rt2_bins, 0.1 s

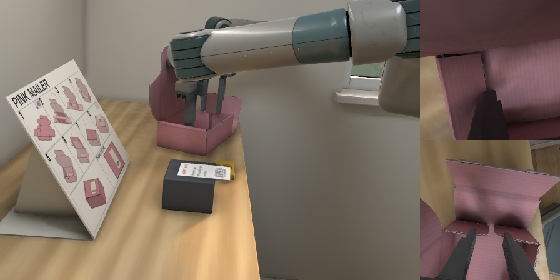R 661 -194 81, 1 0 -100, -100 -7 -2, 43. L 646 -14 46, 1 -5 -100, 6 -100 5, 0. Base. Camera 37 1199 475, 39 -87 -31, -90 -43 8

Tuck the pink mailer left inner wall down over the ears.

0 128 128 128 128 128 128 164 128 132 128 130 129 128 255 128 128 128
